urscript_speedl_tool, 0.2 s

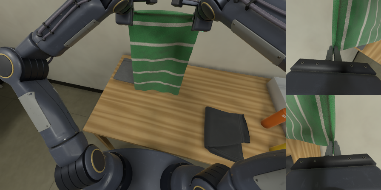R 193 217 500, 12 53 84, 7 -85 53, 5. L -45 217 538, 12 53 84, -8 85 -53, 4. Base. Head 8 55. Camera 780, 0 82 57, 100 0 0

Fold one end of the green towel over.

speedl(in_tool([-0.007, -0.001, -0.004, 0.00, 0.00, 0.00]), a=5) # right
rq_move(245) # right
speedl(in_tool([0.007, 0.001, -0.004, 0.01, 0.00, 0.01]), a=5) # left
rq_move(246) # left
set_base([0.035, -0.200, -0.37])
set_head([0.00, 0.00])
